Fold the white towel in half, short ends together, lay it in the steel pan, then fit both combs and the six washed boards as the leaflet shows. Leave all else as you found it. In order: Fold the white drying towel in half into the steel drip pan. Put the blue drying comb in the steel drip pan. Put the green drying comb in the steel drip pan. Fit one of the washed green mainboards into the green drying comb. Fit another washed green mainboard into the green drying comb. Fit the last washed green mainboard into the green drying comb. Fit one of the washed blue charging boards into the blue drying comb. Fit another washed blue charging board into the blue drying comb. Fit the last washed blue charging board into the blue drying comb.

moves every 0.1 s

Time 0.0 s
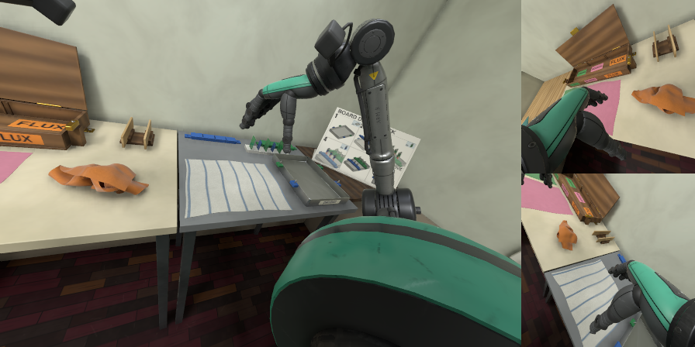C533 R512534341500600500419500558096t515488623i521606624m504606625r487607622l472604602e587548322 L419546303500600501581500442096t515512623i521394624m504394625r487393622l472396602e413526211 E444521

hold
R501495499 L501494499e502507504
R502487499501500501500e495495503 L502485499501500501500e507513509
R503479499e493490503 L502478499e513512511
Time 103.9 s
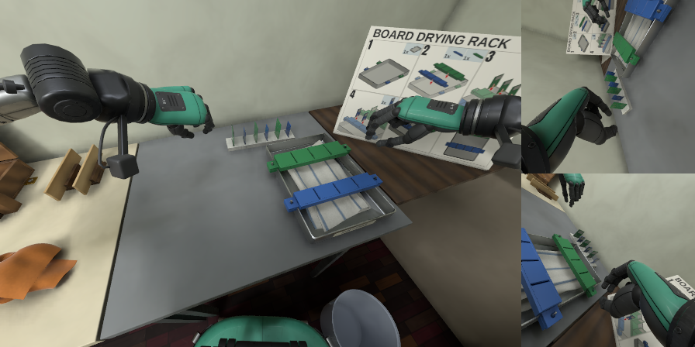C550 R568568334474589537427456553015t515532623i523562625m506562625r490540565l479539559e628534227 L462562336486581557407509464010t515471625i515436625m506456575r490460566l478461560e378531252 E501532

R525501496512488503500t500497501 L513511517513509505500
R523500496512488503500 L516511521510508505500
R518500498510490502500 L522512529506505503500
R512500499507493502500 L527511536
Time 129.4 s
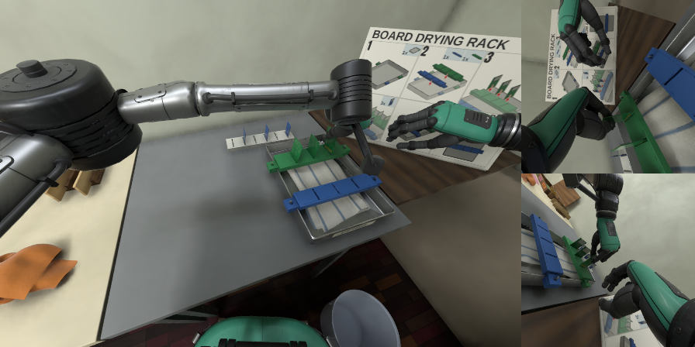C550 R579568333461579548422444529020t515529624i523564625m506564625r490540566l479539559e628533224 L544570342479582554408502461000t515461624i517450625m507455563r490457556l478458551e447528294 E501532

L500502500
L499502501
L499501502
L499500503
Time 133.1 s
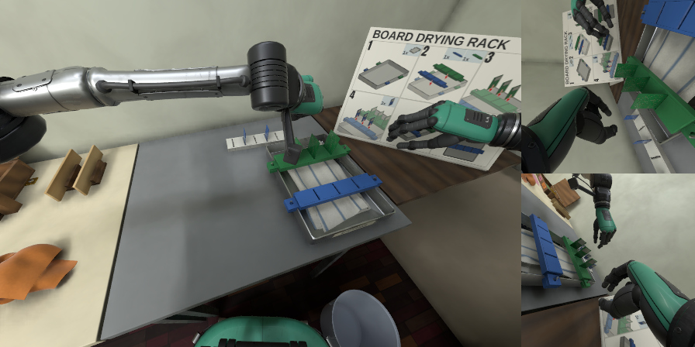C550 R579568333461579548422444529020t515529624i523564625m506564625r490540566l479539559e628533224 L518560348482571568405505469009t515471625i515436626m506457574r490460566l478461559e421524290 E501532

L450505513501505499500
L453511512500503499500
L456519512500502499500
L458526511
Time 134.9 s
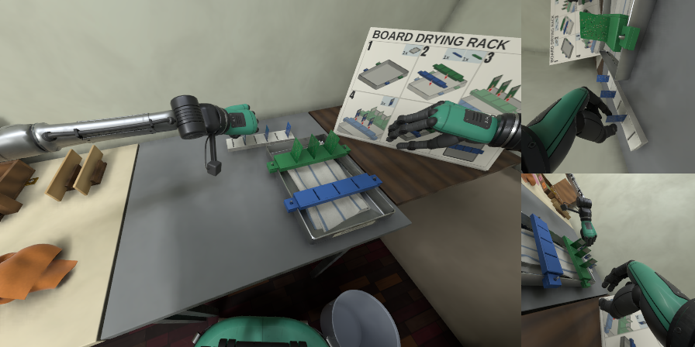C550 R579568333461579548422444529020t515529624i523564625m506564625r490540566l479539559e628533224 L484582361487571569403507475005t515467625i515439626m506456574r490460566l478461559e397535277 E501532

L499505503t500494500i501506500
L499501501t500494500i500506500
Lt500494500i500506500
Lt500497499
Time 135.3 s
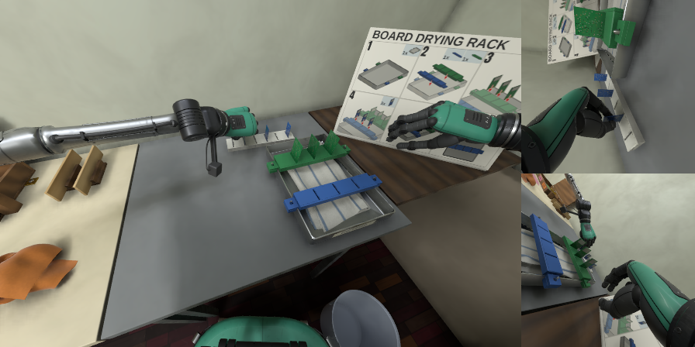C550 R579568333461579548422444529020t515529624i523564625m506564625r490540566l479539559e628533224 L484583362487571569403507475000t515461625i516445626m506456574r490460566l478461559e398536278 E501532

Lt501488496i502513495m500500499r500500499l501500499
L500500500t503478490i505522489m500500497r500500497l501500497
Lt504470485i506527485
Lm500500497r500500497l501500497
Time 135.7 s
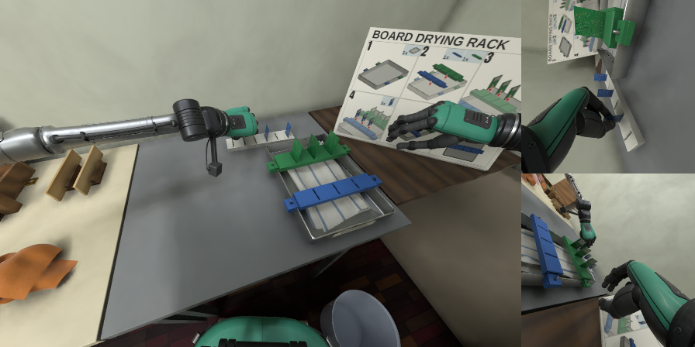C550 R579568333461579548422444529020t515529624i523564625m506564625r490540566l479539559e628533224 L484583362487571569403507475000t515459624i516448626m506456572r490460564l479461557e398536278 E501532

Lt504472487i506528486m500500497r500500497l501499497
Lm500500497r500500497
Li506529485m500500497r500500497l500500498
Lm500500497r500500497l500500498
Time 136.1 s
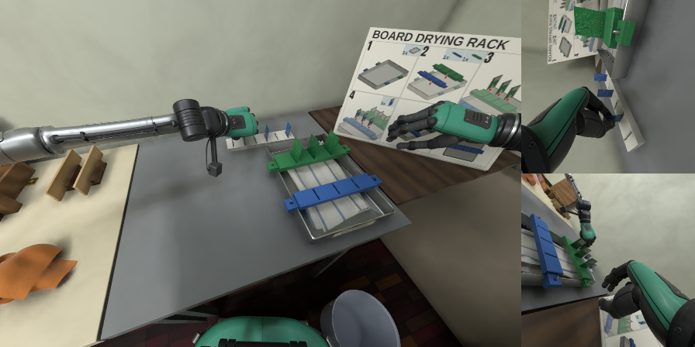C550 R579568333461579548422444529020t515529624i523564625m506564625r490540566l479539559e628533224 L484583362487571569403507475000t515459624i516447626m506456567r490460560l479461554e398536278 E501532

L500499500
L500496500m500500497r500499498
L500491500l500499499
L500480499
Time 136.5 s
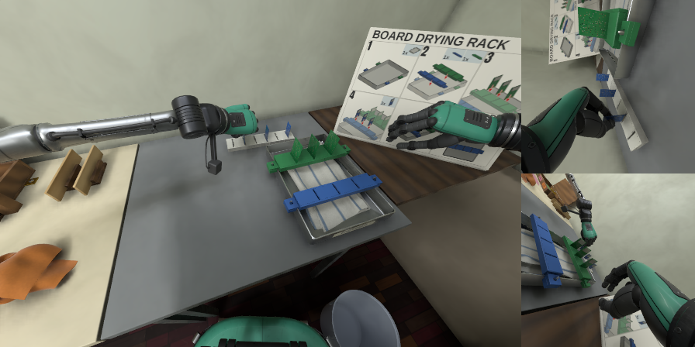C550 R579568333461579548422444529020t515529624i523564625m506564625r490540566l479539559e628533224 L484582362487571569403507475000t515459624i516447626m506456564r491459558l479460552e398535278 E501532

L500470499m500499498r499499499
L504461495e499479499
L509457489r499499499l500499499e500478499
L515459480500500501500e504481501
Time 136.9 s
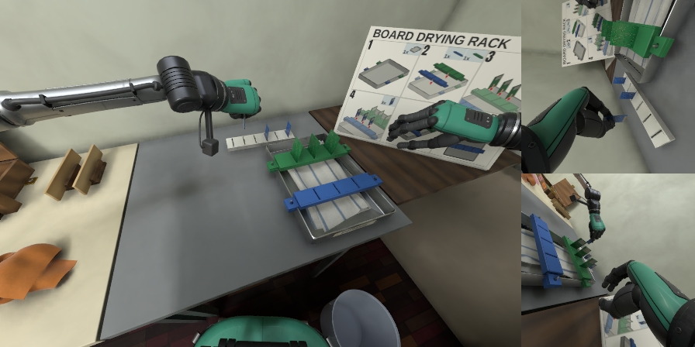C550 R579568333461579548422444529020t515529624i523564625m506564625r490540566l479539559e628532224 L486566360487571570403507475000t514459624i516447626m506455563r490458557l479459551e397527277 E501532

L521464473e504483501
L526476467499500499500t505472487r500499499e508487504
L529487463497499497500
L530494461496498497500
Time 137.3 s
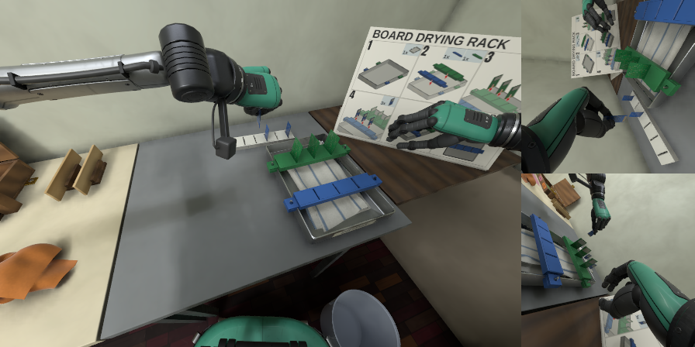C550 R579568333461579548422444529020t515529624i523564625m506564625r490540566l479539559e628533224 L499555344488573568404509474000t514459624i516447626m506455563r490458556l478458551e400522279 E501532

L531497460496498497500
L532499459495498497500
L532499458495498497500e522493512
L531499459496497497500e524491512
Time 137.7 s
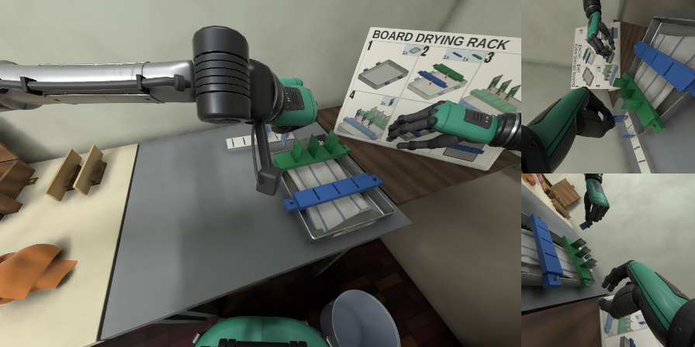C550 R579568333461579548422444529020t515529624i523564625m506564625r490540566l479539559e628533224 L513555326490578562405512470000t514459624i516447626m506455563r490457556l478458551e408520284 E501532

L531499459496497496500
L531501459495498496500
L530503462496498497500
L522514471497499498500
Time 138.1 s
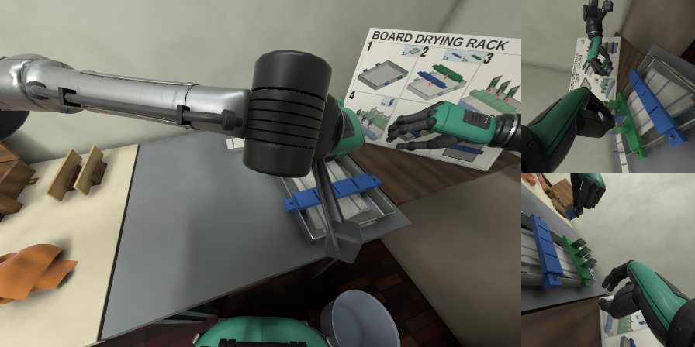C550 R579568334461579548422444529020t515529624i523564625m506564625r490540566l479539559e628533224 L526556309492582557407515466000t514459624i516447626m506455563r490457556l478458551e421519289 E501532

L514525481e518508507
L507531490e512511505
L504531494e507514504
L501521497e503511502
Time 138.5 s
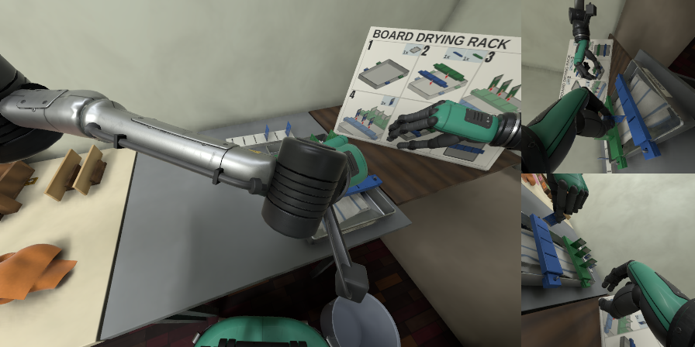C550 R579568333461579548422444529020t515529624i523564625m506564625r490540566l479539559e628533224 L529569305493582556407515466000t514459624i516447626m506455563r490457556l478458551e427523292 E501532

L500510499e500506501
L500504500e501501500
hold
L500500500
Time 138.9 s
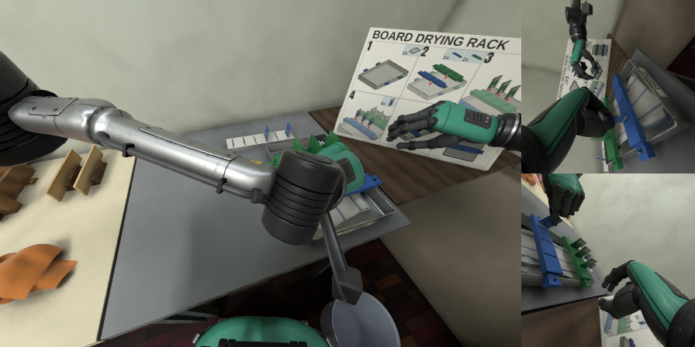C550 R579568333461579548422444529020t515529624i523564625m506564625r490540566l479539559e628533224 L529571305493582557407515466000t514459624i516447626m506455563r490457556l478458551e428524292 E501532

hold
hold
hold
L499500500500499499500
L499500502500498497500
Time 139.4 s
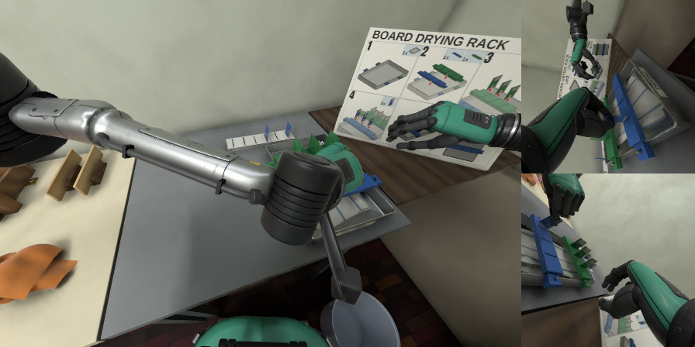C550 R579568333461579548422444529020t515529624i523564625m506564625r490540566l479539559e628533224 L529571305493582557408516465000t514459624i516447626m506455563r490457556l478458551e427525292 E501532

L499502502500498496500
L499503501t506472487r500499500
L499503501
hold
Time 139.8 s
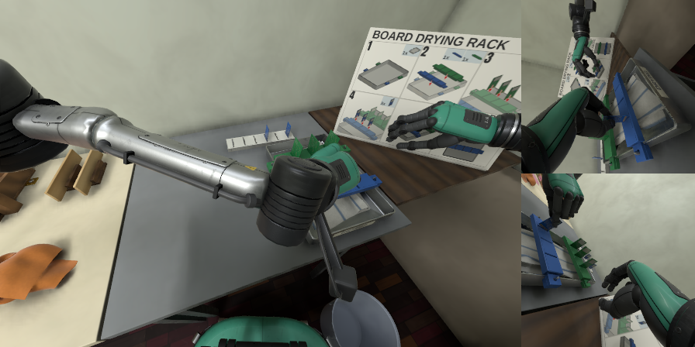C550 R579568333461579548422444529020t515529624i523564625m506564625r490540566l479539559e628533224 L529572306495582556408519464000t515459624i516447626m506455563r490457556l478458551e426526292 E501532

L499501502
L499501503
L499501502501500501500
L500501499504500502500
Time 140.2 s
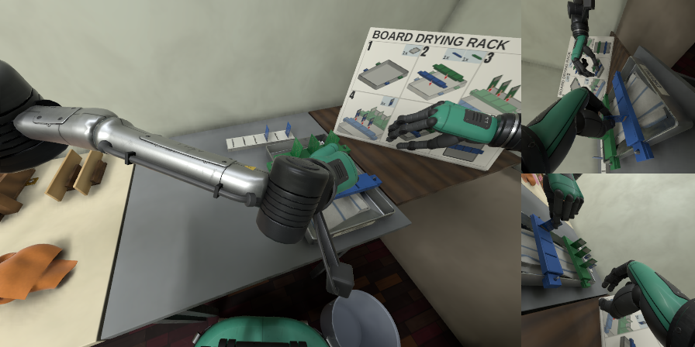C550 R579568333461579548422444529020t515529624i523564625m506564625r490540566l479539559e628533224 L528573307494582558408518465000t515459624i516447626m506455563r490457556l478458551e426527292 E501532

L501502497507500502500
L502504495509500502500
L502505494509500503500
L501505495508500503500
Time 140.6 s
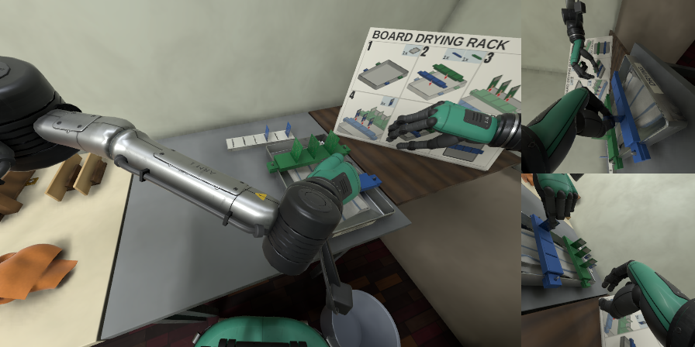C550 R579568333461579548422444529020t515529624i523564625m506564625r490540566l479539559e628533224 L529574306491575566408519467000t515459624i516447626m506455563r490457556l478458551e430527293 E501532

L501504497506500502500
L501502498503500501500
hold
hold
L499500500500500500500t505480492i504521491
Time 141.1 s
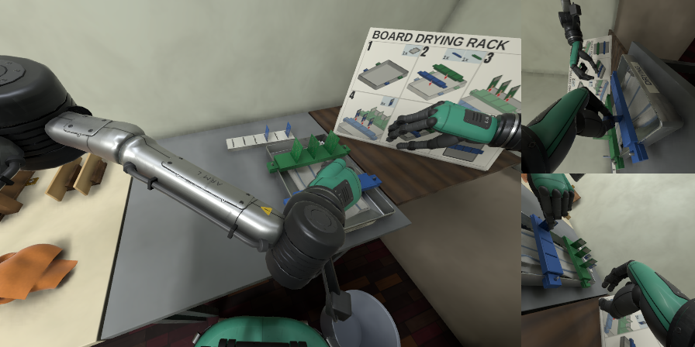C550 R579568333461579548422444529020t515529624i523564625m506564625r490540566l479539559e628533224 L529575305490571570407519467000t514459624i516447626m506455563r490457556l478458551e433527293 E501532

Lt501494498i501506498
L500500500t500501500i500499500
Lt500501500i500499500
Lt500502500i500499500
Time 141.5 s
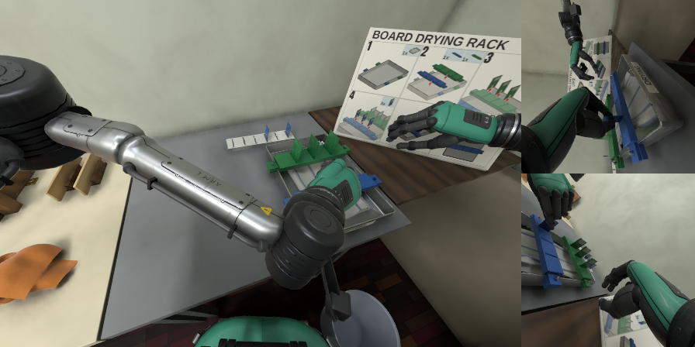C550 R579568333461579548422444529020t515529624i523564625m506564625r490540566l479539559e628533224 L529575305490571570407519467000t514461624i516445626m506455563r490457556l478458551e433527293 E501532

Lt501502500i500498500
Lt500506500i499494499m500500502r500501502l500501501
Lt501506500m500501505r500502503l500501503
Lt500504500i499496500m500503506r500503504l500502506
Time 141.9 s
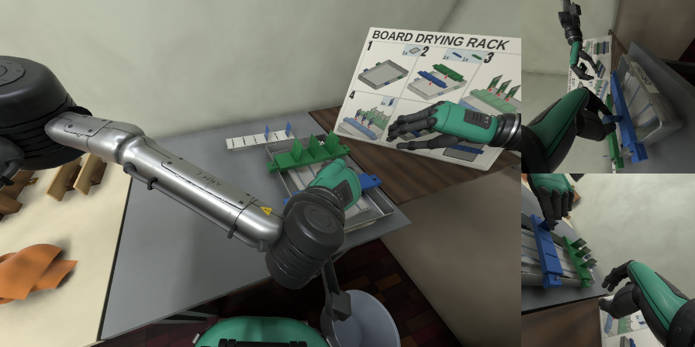C550 R579568333461579548422444529020t515529624i523564625m506564625r490540566l479539559e628533224 L529575305490571570407519467002t514466624i516441625m506456565r490458558l478459552e433527293 E501532

Lt501501500m500501506r500501506l501501505
L500499499t501503500i500497500m500499504r500500504l500500502
L500495498t501504500i500497500m500499504r500500502l500500502
L500490495t500503500r500500502
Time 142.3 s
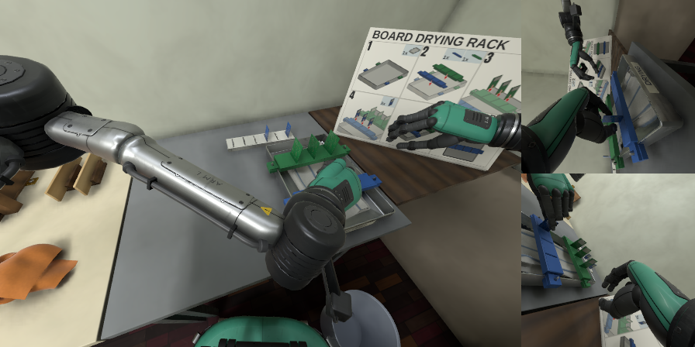C550 R579568333461579548422444529020t515529624i523564625m506564625r490540566l479539559e628533224 L529574305490571570407519467007t515469624i516437626m506456571r490459563l478460557e433527293 E501532

L500483493m500500502r500500502e503489499
L500477496m500500502r500500502l501500502e500485498
L496473511r500500502
L489474528
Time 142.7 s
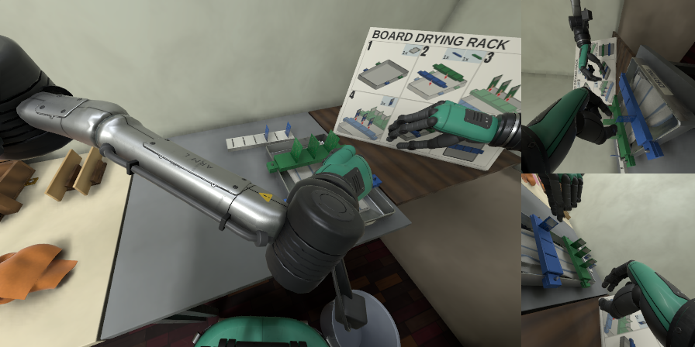C550 R579568333461579548422444529020t515529624i523564625m506564625r490540566l479539559e628533224 L528565305490570570407519468009t515470624i515436626m506457574r490459565l479461559e431522292 E501532

L483482540500501502500
L480490546499503504500
L479496549499503505500e471496490
L478499549499503504500e475496490
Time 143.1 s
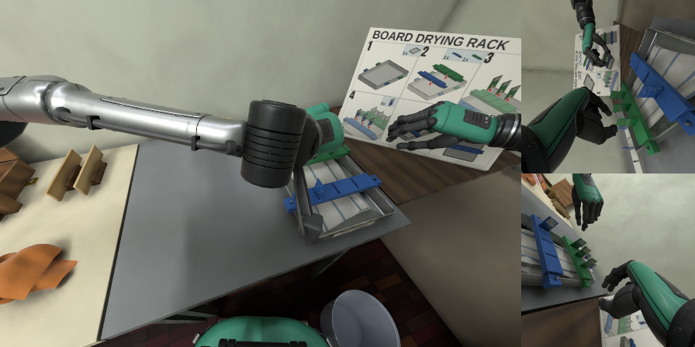C550 R579568333461579548422444529020t515529624i523564625m506564625r490540566l479539559e628533224 L520560324488571570406514470009t515470624i515436626m506457574r490459566l479461559e418520288 E501532

L478500548500504504500
L478504547500504504500
L479510546499502503500
L480517544499501502500
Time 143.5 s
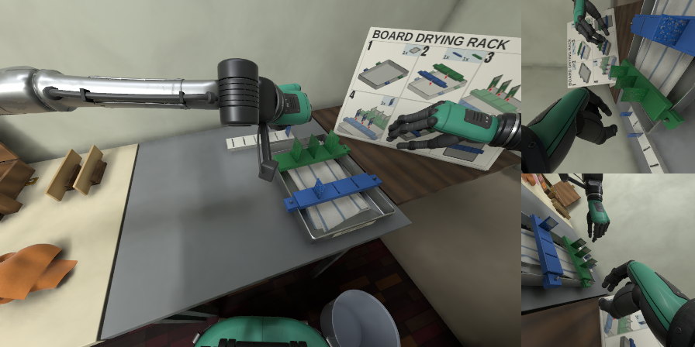C550 R579568333461579548422444529020t515529624i523564625m506564625r490540566l479539559e628533224 L511562344487571570404508474009t515470624i515436626m506457574r490459566l479461559e411521285 E501532

L481524541e497509500
L482527537
L487521526
L492513516
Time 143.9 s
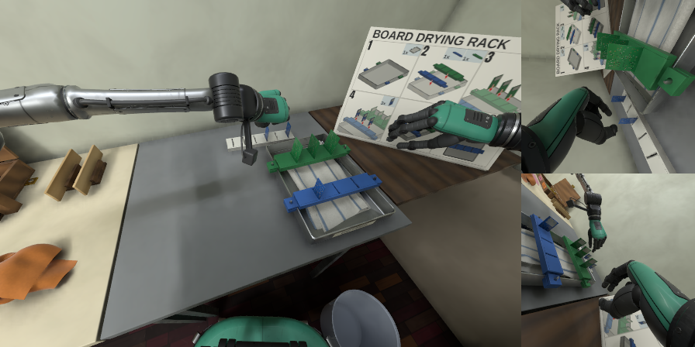C550 R579568333461579548422444529020t515529624i523564625m506564625r490540566l479539559e628533224 L503571359487571569403507475009t515470624i515436626m506457574r490459566l479461559e410525286 E501532

L497506507
hold
hold
L500500499
hold
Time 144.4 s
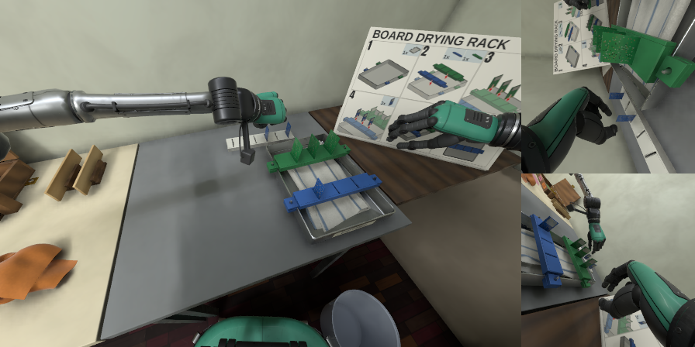C550 R579568333461579548422444529020t515529624i523564625m506564625r490540566l479539559e628533224 L502574362487571570403507475009t515470624i515436626m506457574r490459566l479461559e411526286 E501532

hold
L500500500
L500504502
L500509504
L499515506500501500500
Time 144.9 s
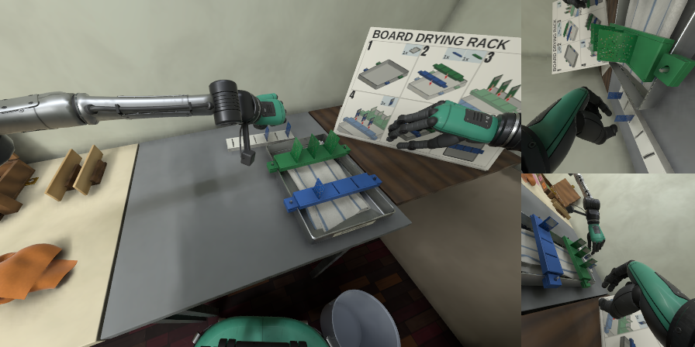C550 R579568333461579548422444529020t515529624i523564625m506564625r490540566l479539559e628533224 L502576363487571570403507475009t515470624i515436626m506457574r490459566l479461559e411527286 E501532

L499518508t500497500i500504500
L499516507t500495500i500506500
L499512505t500495500i501507500
L500506503t500495500i501507500
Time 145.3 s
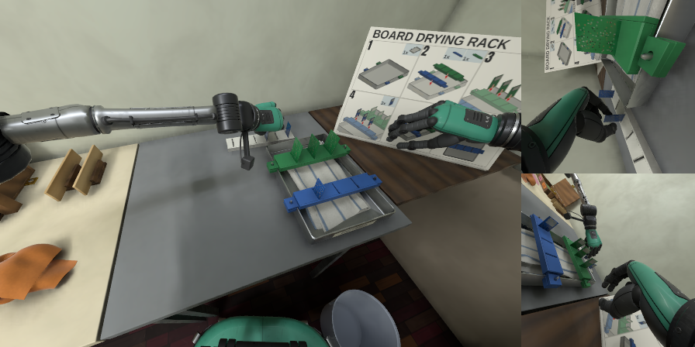C550 R579568333461579548422444529020t515529624i523564625m506564625r490540566l479539559e628533224 L502582366487571570403507476002t515466624i516441626m506457574r490459566l479461559e412531287 E501532

Lt500495500i501507500
Lt500495500i501506499
Lt500495500
Lt500495498i501506498
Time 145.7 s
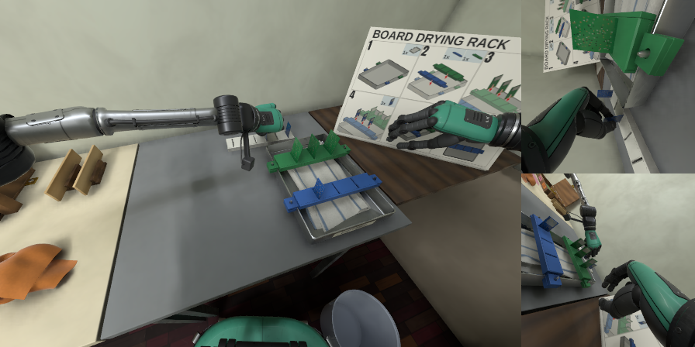C550 R579568333461579548422444529020t515529624i523564625m506564625r490540566l479539559e628533224 L502583366487571570403507476000t515462625i517447626m506457574r490459566l479461559e412532287 E501532

Lt501485494i502517493m500500497r500500498l500500498
Lt503476489i505527487r500500497
Lt503473487i506529485m500500497r500500497l501500497
Lm500500497r500500497
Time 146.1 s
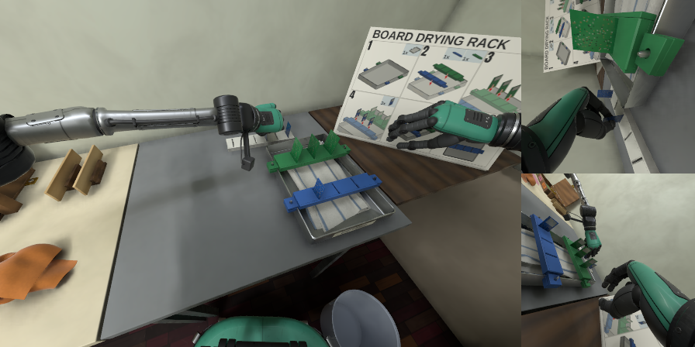C550 R579568333461579548422444529020t515529624i523564625m506564625r490540566l479539559e628533224 L502583366487571570403507476000t515460624i517449625m506456571r490459563l479461557e412532287 E501532

Lm500500497r500500497l501499498
Lm500500497r500500497l500500498
Lt504478490i505525487m500500497r500500497l500500498
L500498500t503486495i503517493m500500497l500500498
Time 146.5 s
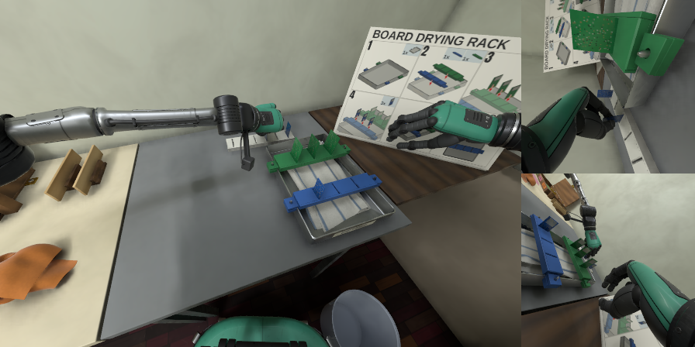C550 R579568333461579548422444529020t515529624i523564625m506564625r490540566l479539559e628533224 L502583366487571570403507476000t515460624i517448625m506456567r490460560l479460554e412532287 E501532

L500495500t502489496i502514495m500500497r500499497l500499498
L500490499m500500497l500499498
L499479499r500499498l500499498
L500468499e499479498
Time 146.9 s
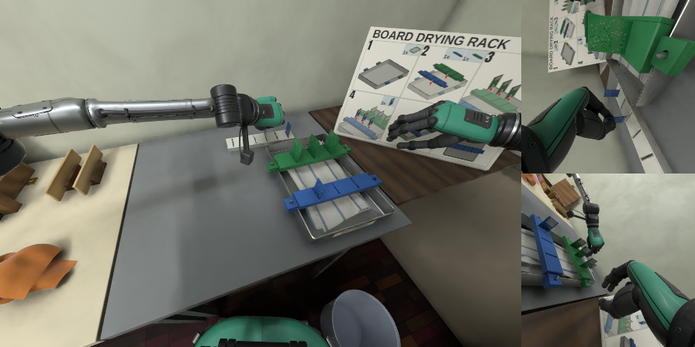C550 R579568333461579548422444529020t515529624i523564625m506564625r490540566l479539559e628533224 L502576366488570570403507476000t515462624i517449625m506456564r490459557l478459552e412529287 E501532

L505459493t502486495i502512495m500499499r499499499l500499499e500474497
L511456484e501476497
L516459475t503484494i503513495m500499499r499499499e504479498
L521467468t503483494i502513495r500499499e506482499
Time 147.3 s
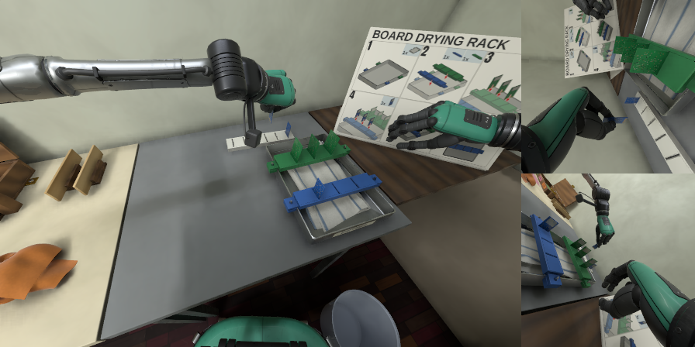C550 R579568333461579548422444529020t515529624i523564625m506564625r490540566l479539559e628533224 L507559358488570570403507476000t515461624i519449626m506455563r490458556l478458551e412519286 E501532

L525477463498499499500i502515494e510485501
L528489459496498497500t503483493i502517492
L530496456495497496500t503482493
L530499455495497496500t504480492i504519492
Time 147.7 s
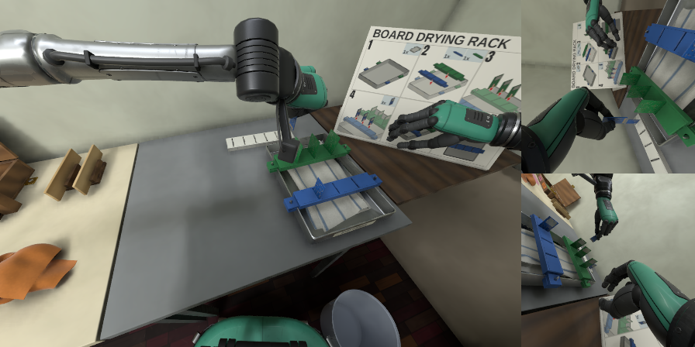C550 R579568333461579548422444529020t515529624i523564625m506564625r490540566l479539559e628532224 L520555340489575565404510472000t515461624i517449625m506455563r490457556l478458551e417515287 E501532

L529500455495497496500t504478491i504521490e521495506
L529499455495498496500t505476489i505524488e525492505
L530499455496498496500t505473488i505527486
L529501457496497497500t505473487
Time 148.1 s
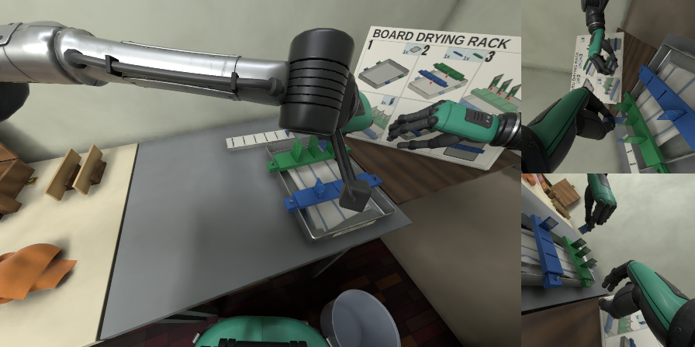C550 R579568333461579548422444529020t515529624i523564625m506564625r490540566l479539559e628532224 L533555320492580560406514468000t515461624i517449625m506455563r490457556l478458551e427512289 E501532

L524510464496498497500
L517520474497499498500i505527486
L510530485e514512505
L504534492e510514504
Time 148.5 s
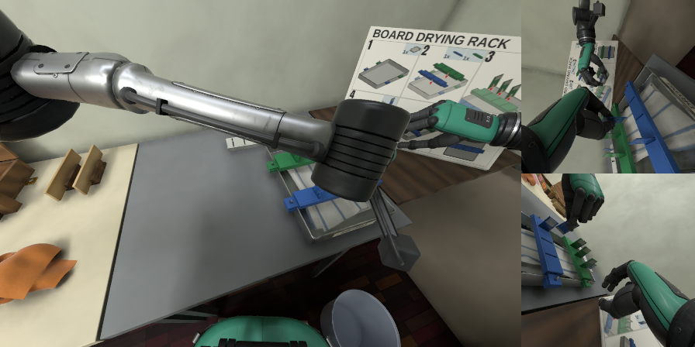C550 R579568333461579548422444529020t515529624i523564625m506564625r490540566l479539559e628532224 L540565310492582557407515466000t514460623i517449626m506455563r490457556l478458551e437516292 E501532

L501526497e503511503
L500514499
hold
L500501500
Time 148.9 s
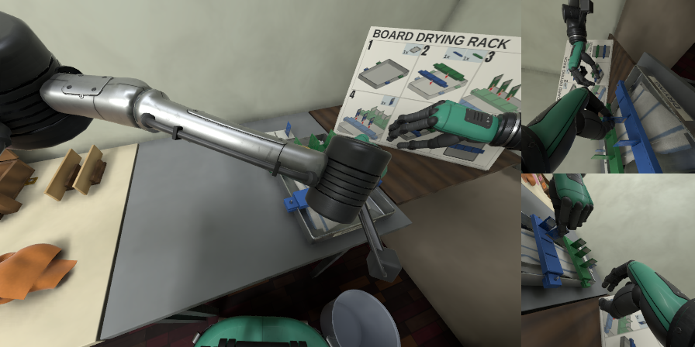C550 R579568333461579548422444529020t515529624i523564625m506564625r490540566l479539559e628533224 L540570310492582557407515466000t514460623i517449626m506455563r490457556l478458551e438519293 E501532

L500500500t507474488
hold
hold
L500500500500500499500
L501500500499498497500
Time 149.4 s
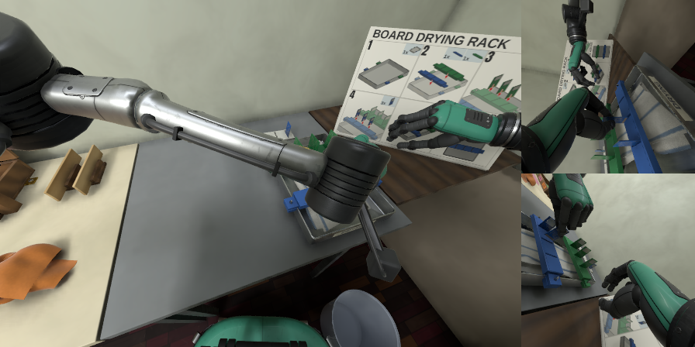C550 R579568333461579548422444529020t515529624i523564625m506564625r490540566l479539559e628533224 L540571310493582557407515466000t515460624i517449626m506455563r490457556l478458551e438519293 E501532

L502500499499497496500
L502500499499496495500
L502500499499497495500
L501500500499498497500
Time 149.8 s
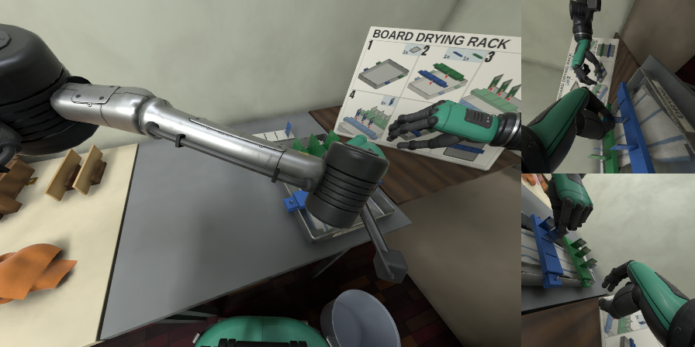C550 R579568333461579548422444529020t515529624i523564625m506564625r490540566l479539559e628533224 L541571310495583555410520462000t515460624i517449626m506455563r490457556l478458551e438522293 E501532

L500501500
L500502500
L500502500
L499502500
